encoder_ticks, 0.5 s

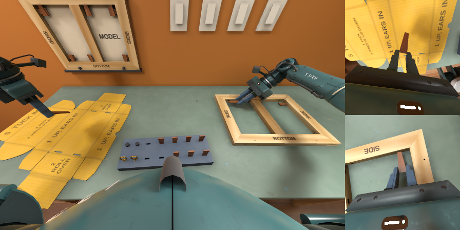R joints 82 50 -87 52 -56 84 -92, 562 -343 835, 0 58 -81, 100 -1 0, 19. L joints 128 82 -117 107 -82 99 -6, 381 428 936, 0 0 -100, -50 -87 0, 19. Torso joints 288. Base. Head 0 47. Camera 109 0 1216, 68 0 -73, 0 -100 0
2981,2616,1056,2636,1410,3005,1005,19,3507,2978,718,3263,1119,3176,1985,19,288,0,0,2048,2048,2584

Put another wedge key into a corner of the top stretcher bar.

2953,2589,1060,2600,1416,2984,990,19,3507,2977,718,3263,1120,3176,1985,0,288,0,0,2048,2048,2583
